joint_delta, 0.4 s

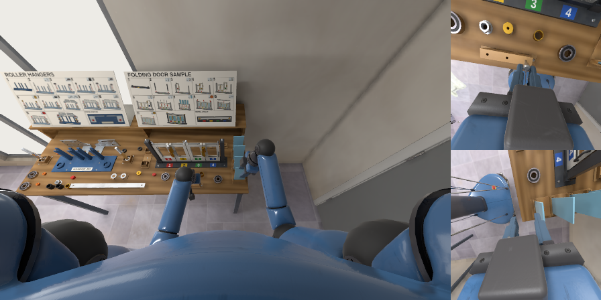R joints -10 2 109 19 -108 -74, 434 -84 217, 0 31 -95, 100 1 0, 36. L joints -9 -10 103 -2 -79 10, 425 170 110, 25 0 -97, 1 -100 0, 14. Torso joints 845. Base. Head 0 58. Camera 99 0 956, 53 0 -85, 0 -100 0

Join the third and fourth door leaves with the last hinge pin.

L500500510500491500486 B500500500
